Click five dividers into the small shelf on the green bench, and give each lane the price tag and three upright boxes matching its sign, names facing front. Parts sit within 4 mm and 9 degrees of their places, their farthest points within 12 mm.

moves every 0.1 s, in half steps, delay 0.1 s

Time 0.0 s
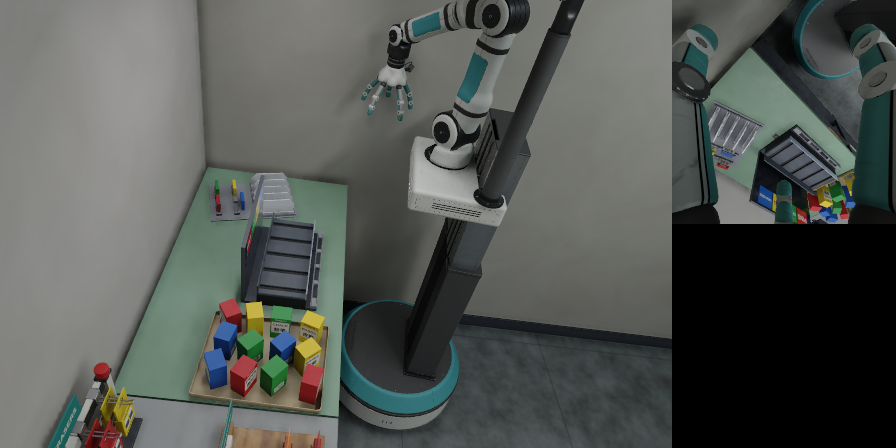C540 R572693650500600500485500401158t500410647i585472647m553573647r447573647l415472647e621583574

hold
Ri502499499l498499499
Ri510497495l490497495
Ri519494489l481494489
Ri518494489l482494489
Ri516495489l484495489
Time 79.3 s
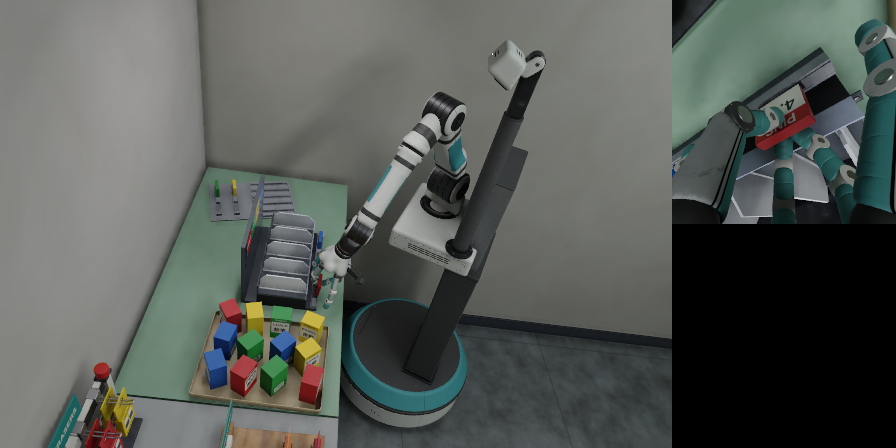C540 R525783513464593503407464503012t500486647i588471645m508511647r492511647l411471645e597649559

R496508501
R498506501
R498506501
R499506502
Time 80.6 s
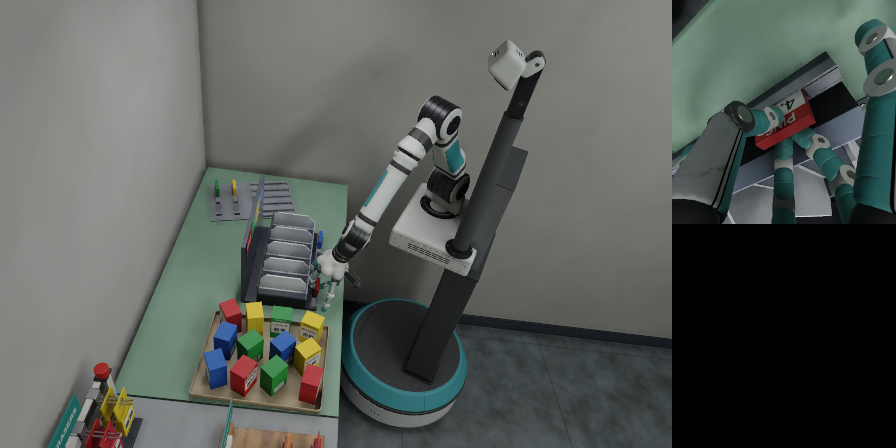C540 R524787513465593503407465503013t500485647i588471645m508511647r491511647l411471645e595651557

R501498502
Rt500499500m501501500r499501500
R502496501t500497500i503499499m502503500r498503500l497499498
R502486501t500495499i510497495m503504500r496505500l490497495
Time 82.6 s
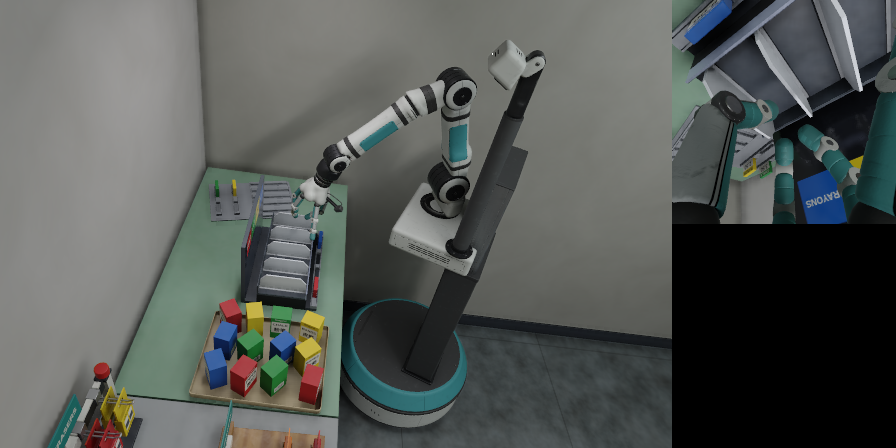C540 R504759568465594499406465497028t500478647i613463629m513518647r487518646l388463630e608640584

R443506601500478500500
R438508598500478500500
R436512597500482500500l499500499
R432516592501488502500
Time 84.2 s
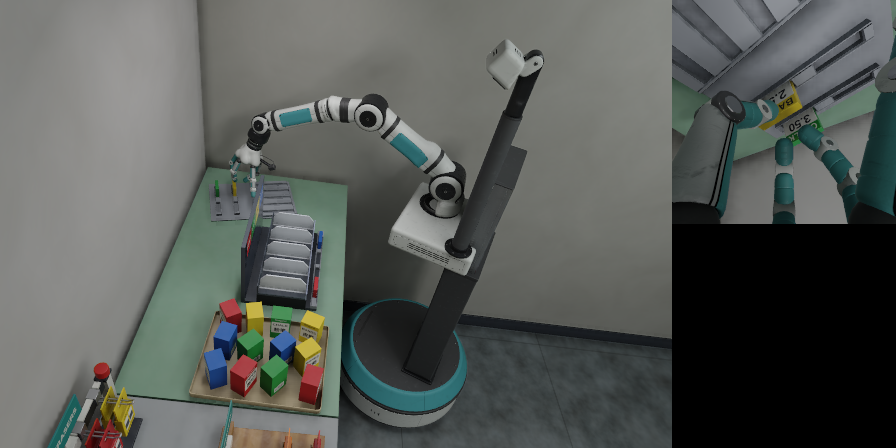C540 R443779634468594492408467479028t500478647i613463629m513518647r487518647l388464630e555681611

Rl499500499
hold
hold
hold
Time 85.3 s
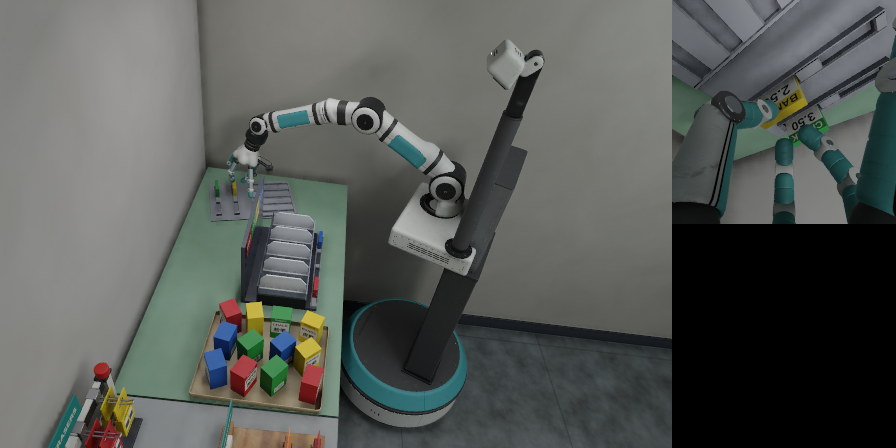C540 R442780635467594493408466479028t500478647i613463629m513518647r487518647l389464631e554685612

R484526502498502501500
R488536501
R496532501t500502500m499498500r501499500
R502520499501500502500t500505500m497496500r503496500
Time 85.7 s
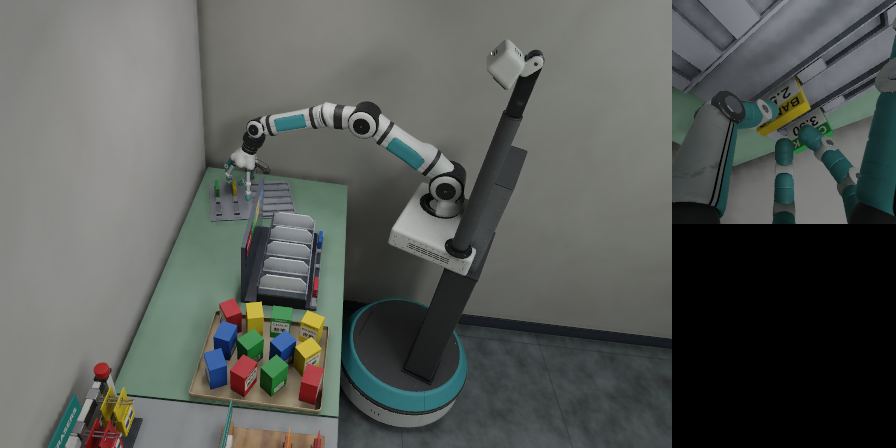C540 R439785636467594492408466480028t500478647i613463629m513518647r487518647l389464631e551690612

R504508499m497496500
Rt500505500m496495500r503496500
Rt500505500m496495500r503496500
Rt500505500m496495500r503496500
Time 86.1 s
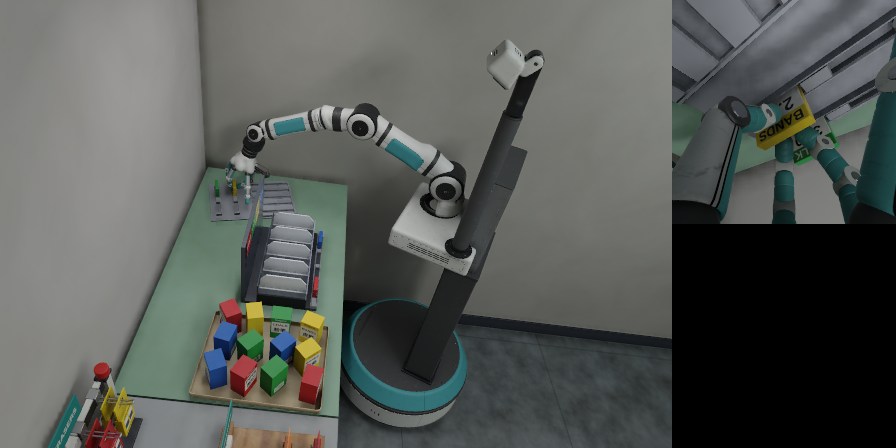C540 R439789635466594492408466480018t500483647i613463629m510514647r490514647l389464631e551691612

Rt500501500r503495500
R502498501t500502499m498497498r501498499
Rt500506497i498501502m496495496r503496497l501500500
Rt500509495i494502506m496494495r503496496l505501504
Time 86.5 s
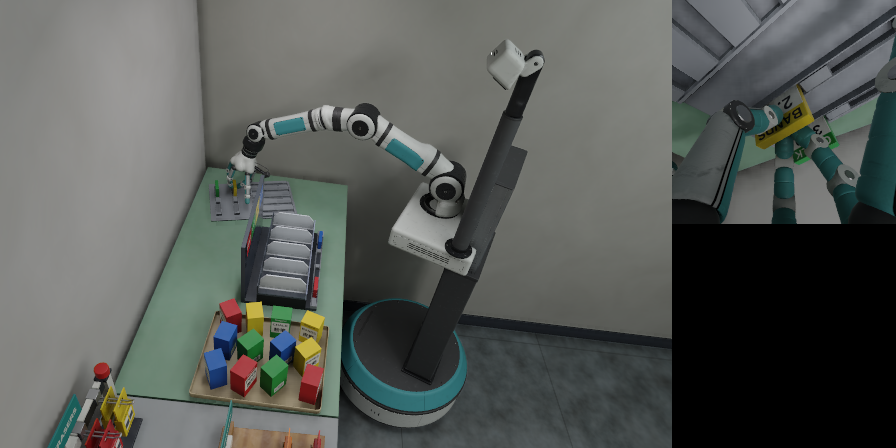C540 R439788635466594492408466480013t500484647i613463629m508511648r492512648l389464631e551691612

Ri493502506l507502506
R502494501i493502506m497494497r503495497l506502505
R502478501i493502505l504501503
R508460498l503501502
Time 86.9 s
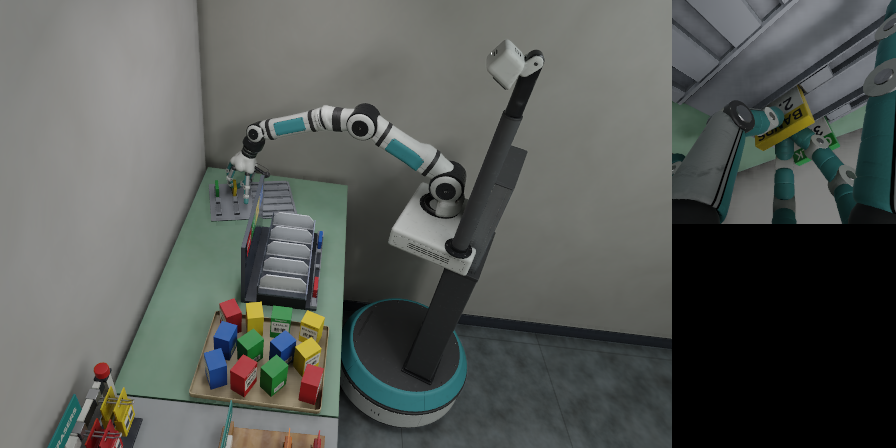C540 R439788636467594492408466480011t500486647i605466636m507511647r492511646l396466637e551691612

R525450485
R546448471500502500500i501500500r502495498l501501501
R567448456500504500500l503501502
R581448446500504500500
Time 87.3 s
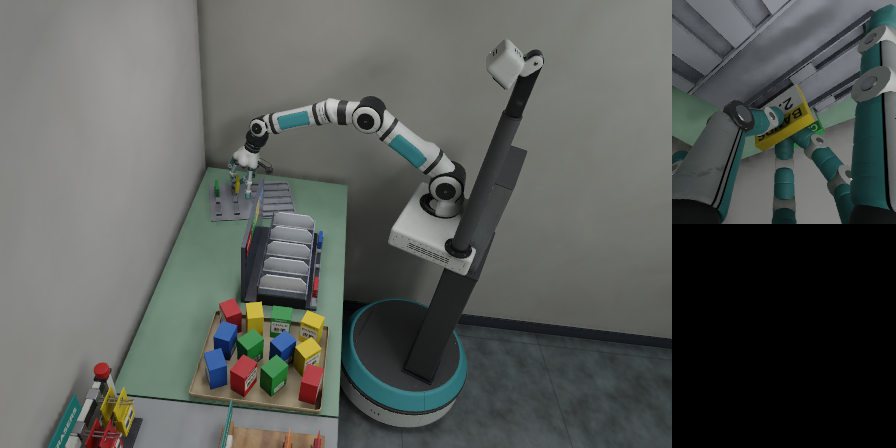C540 R443780632466594493408465480011t500486647i597468642m507510647r492511646l400467639e555681610

R587452440499504498500i501500499l501500501
R589456440499506498500i498500501m498494497l501500500
R591460439499506498500
R591460437499506498500i496501502
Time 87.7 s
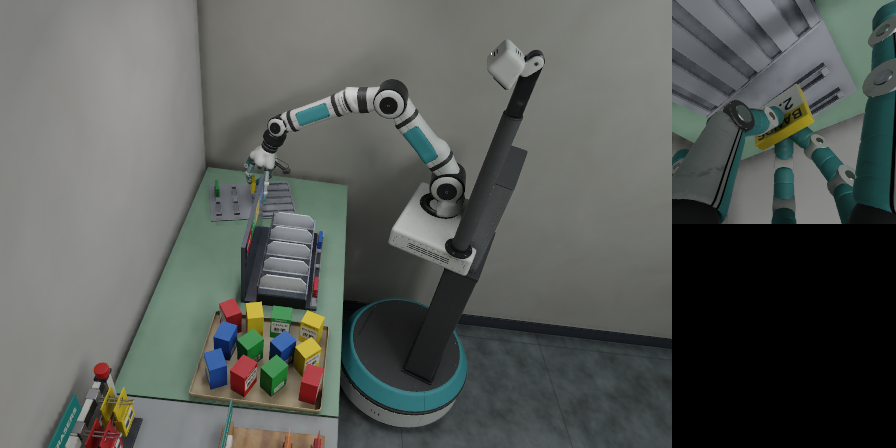C540 R461770620466594494408465484011t500486647i599468640m507510647r492511646l402468641e569662603

R591464437499506498500l504501502
R590466435500506500500i497501502l505502503
R589470434500506500500i496501502
R589472432499506498500
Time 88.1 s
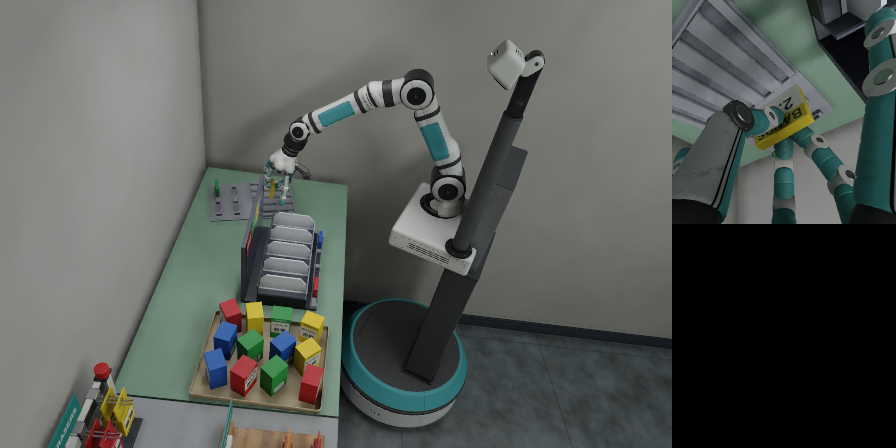C540 R479762607466594496407465488011t500486647i595469642m508510647r492511646l405469643e586649595

R588476430498506499500i498501501l502501501
R588478428498508499500t500508496i498501501
R587482424499508498500
R582484421499506498500
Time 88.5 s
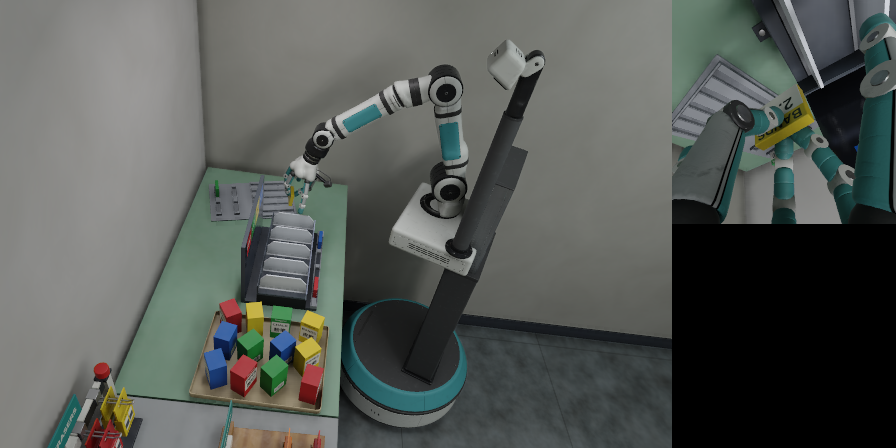C540 R498757591465594497406465493011t500486647i592470644m508510647r492511646l408470644e604641589

R578488416500506500500m498494497l501500500
R573494413500506500500
R568504408498506499500i499501500r501496498l502500500
R560516409498506499500
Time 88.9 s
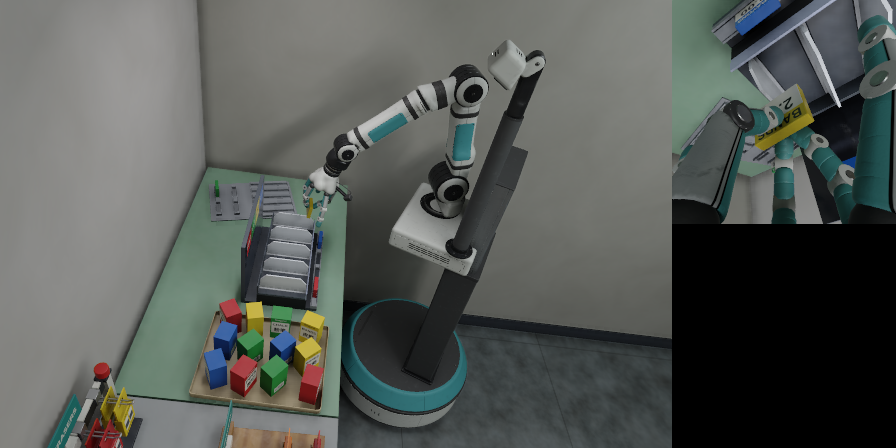C540 R514755574465594500406465498011t500486647i591470645m508510647r492511646l410471645e619638587

R549540414499506498500
R539564425500504500500
R527586447498504501500
R517594470498504499500
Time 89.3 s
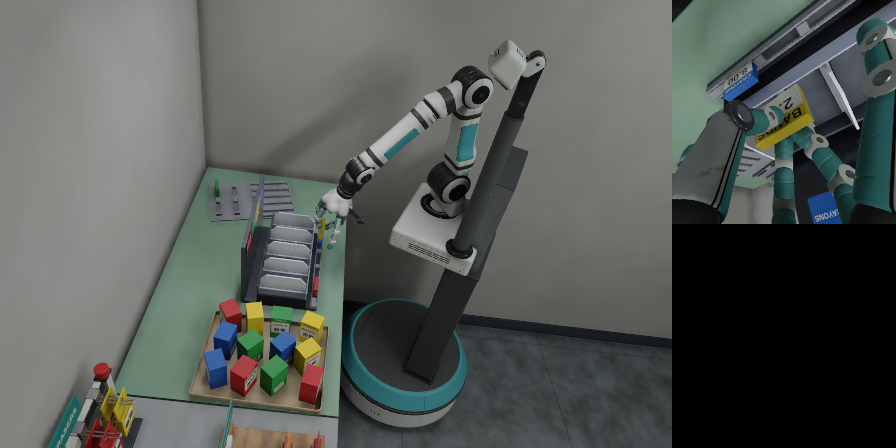C540 R525763555465594501406465501011t500485647i590471645m508510647r492511646l411471645e618638584

R507582488498504499500
R505560495
R504530499
hold
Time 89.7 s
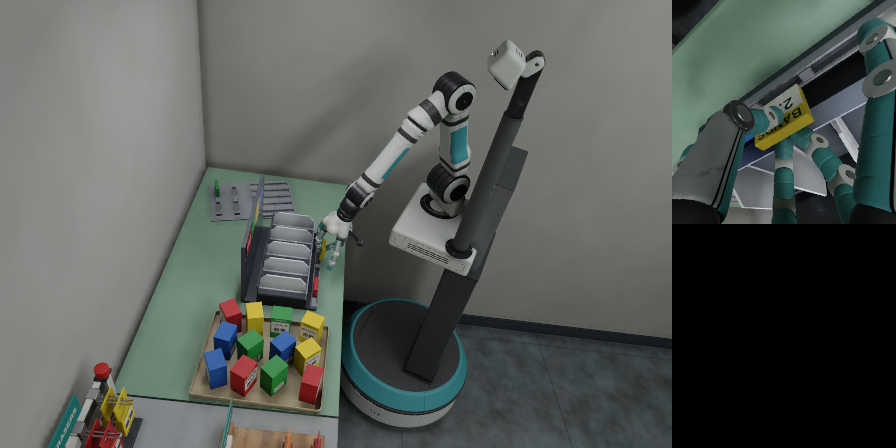C540 R527782551466594501406466504011t500485647i590471645m508510647r492511646l411471645e604642577

R502498501
hold
hold
Rt500509495i499500500m499494498
hold
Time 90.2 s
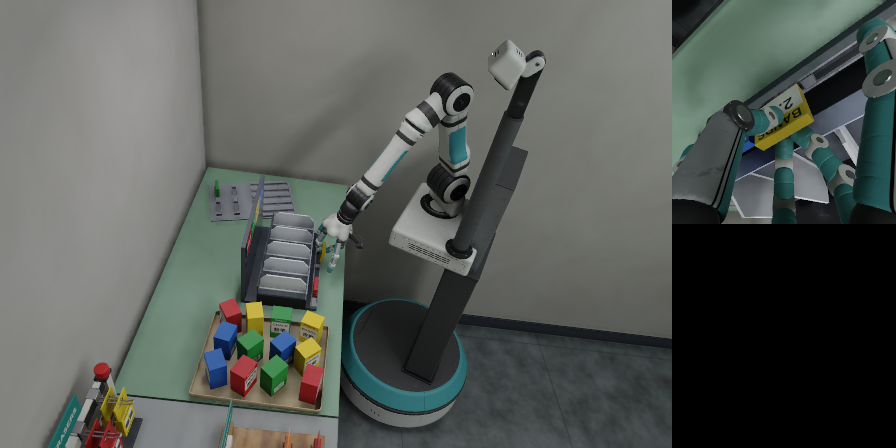C540 R527782551466594501406466504011t500485647i590471645m508510647r492511646l411471645e604642577

R501498502
R499498504
hold
hold
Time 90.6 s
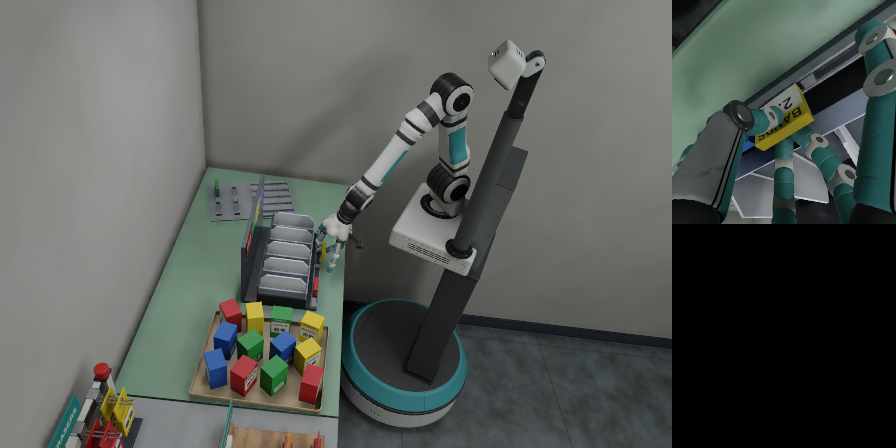C540 R527782551466594501406466504011t500486647i589471645m508510647r492511646l411471645e604642577

hold
R502500499499502502500
R500502500497504505500
R500502500495504505500
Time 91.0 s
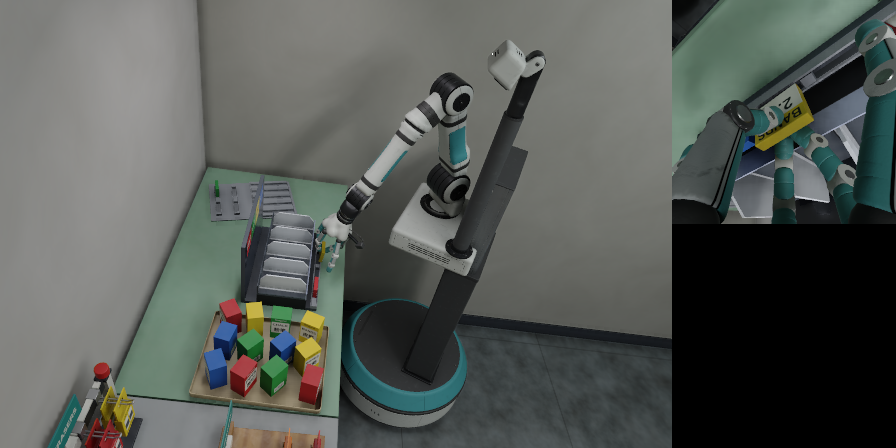C540 R527782551465594501407465505011t500486647i589471645m508510647r492511646l411471645e604642577

R498502501495502505500
R499504502
R499506502
R498506501
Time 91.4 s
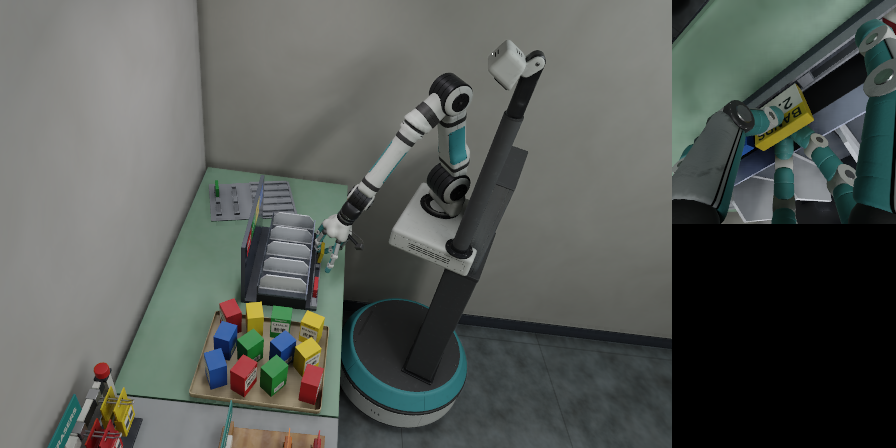C540 R526783551462593499408462507011t500486647i589471645m508510647r492511646l411471645e604642577

R496506501
R496506501r500496498
R499506502
R501504502
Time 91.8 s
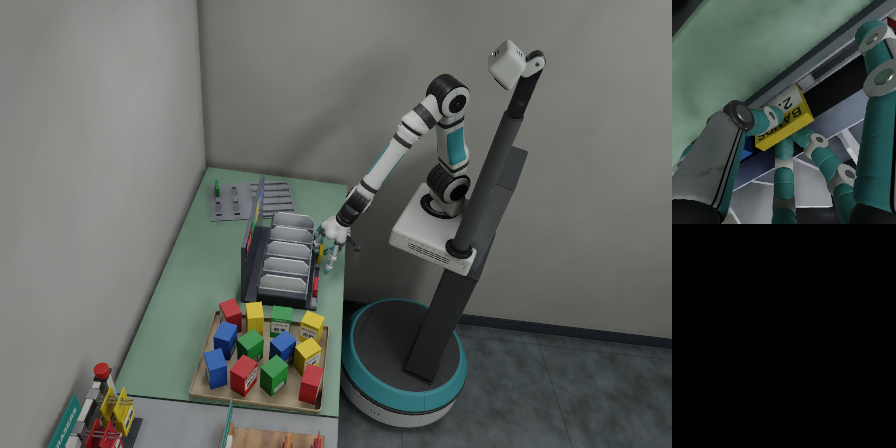C540 R525785551462593499408462507011t500486647i589471645m508510647r492511646l411471645e602643576

hold
hold
hold
R502504501
R502508501t500507496m499496498r500497499
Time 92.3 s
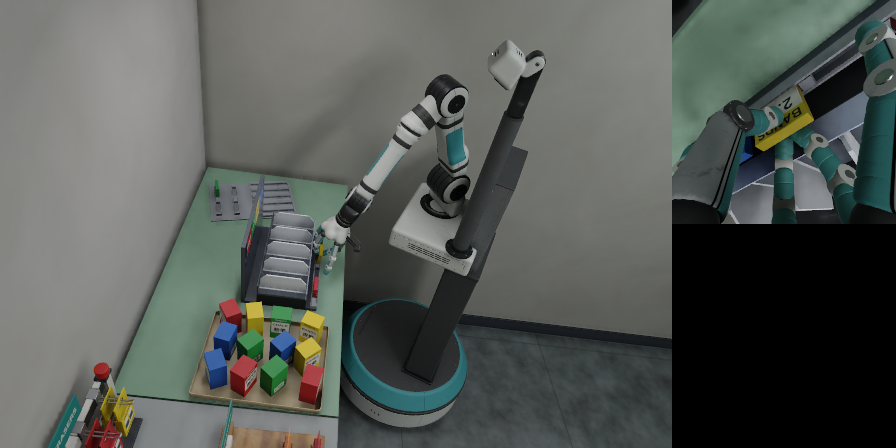C540 R525786551462593499408462507011t500486647i589471645m508510647r492511646l411471645e601643575

R500506500t500502499m500498499r500499500
R498500501500502500500t500499500m500501500r500501500
hold
Rt500499500m501501500r499501500
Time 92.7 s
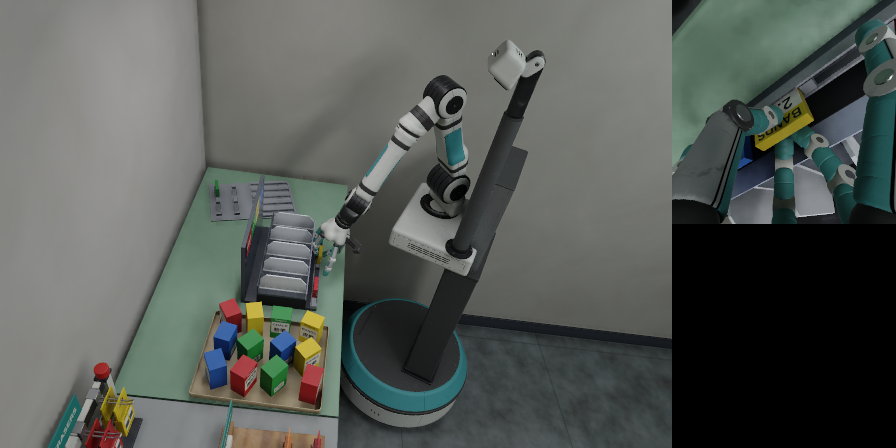C540 R525787551462593500408463508012t500484647i589471645m508511647r492511647l411471645e599643575

hold
R502496501t500497500i503499499m503503500r497502500l497499499
R502488501t500495500i510497495m504505500r496504500l490497495
R502474501t500496499i513496493m503505499r497504500l487496493
R505454503t500499499i513496492l487496492
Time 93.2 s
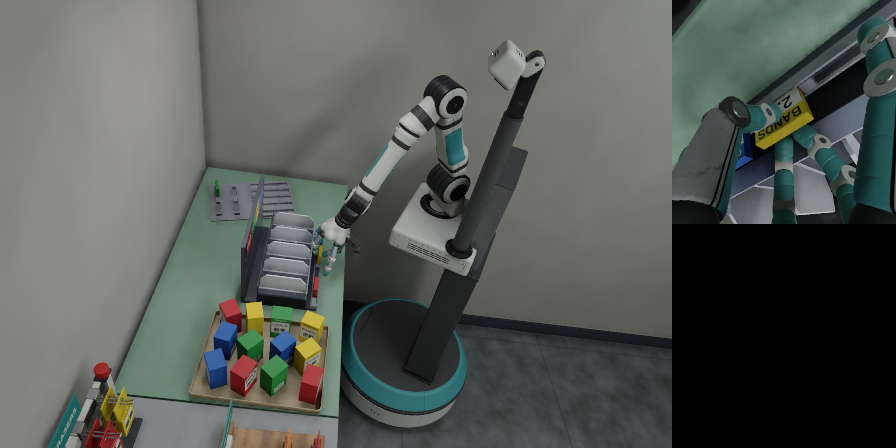C540 R525786551462593500408463508019t500481647i592470644m510513647r490513646l408470643e600643575

R505436505500498500500i512496491l488496491
R496416514501496502500t500498500i510496492m502503500r498503500l489497492
R482406524501494502500t500497500i508497494l492498493
R464416543501492502500
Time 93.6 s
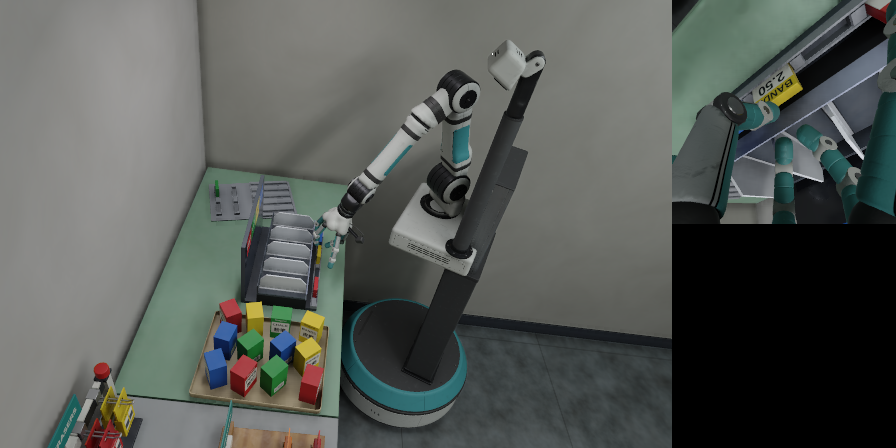C540 R525773552462592499408462507025t500479646i607465634m512517646r488517646l392465633e611640581

R448438560500492500500i503499498
R436464576501492502500l496499496
R430486584502492501500l496499496
R429502586503490503500i501500499
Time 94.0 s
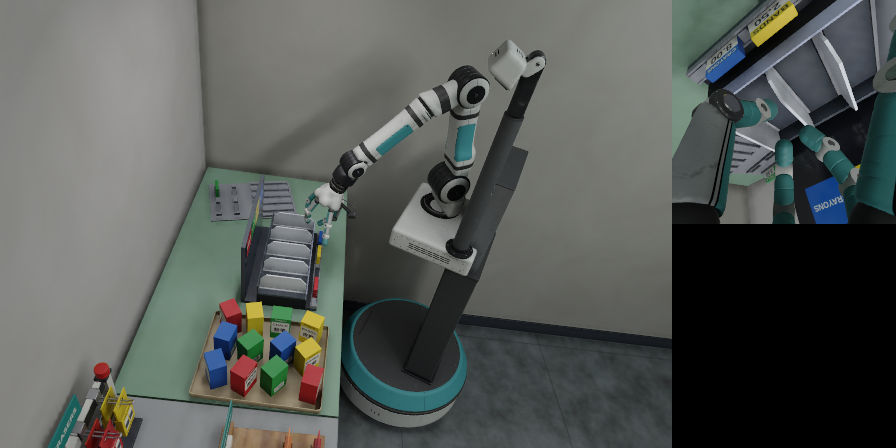C540 R515760563461592497408461502030t500477646i612463630m514519647r486519646l391465633e616638585

R431508588503490503500l496498496
R433512587501490504500l496498496
R433512587501490504500i502499498
R430512586503492503500
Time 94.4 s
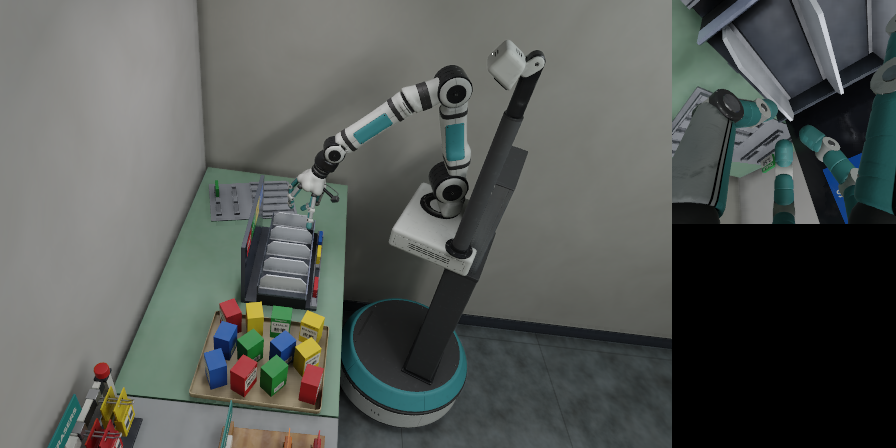C540 R499761581460592495409460495030t500477646i611464631m514519647r486519646l390464632e605641587

R430510584503492503500
R429508582501490504500i501500499
R427504581501490504500
R424504577503492503500
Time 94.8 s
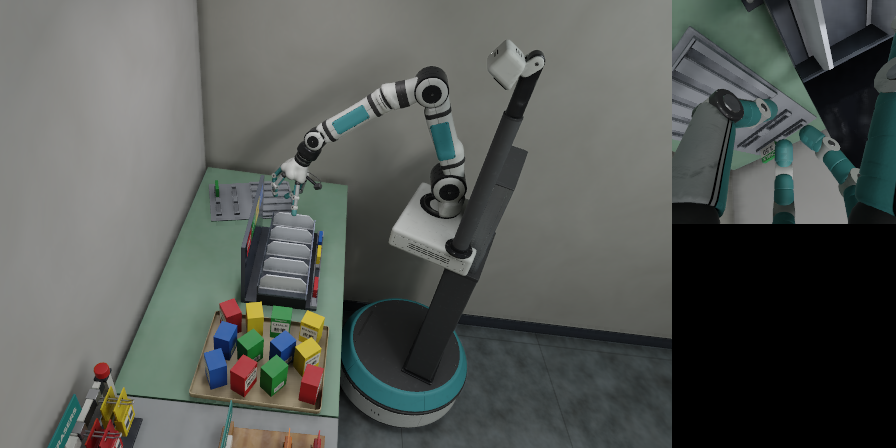C540 R484764599459591493410458488030t500477646i613463629m514519647r486519646l389464631e591646593

R421504574503494503500
R417506569501494504500i502499498
R414508563501494504500
R410512558
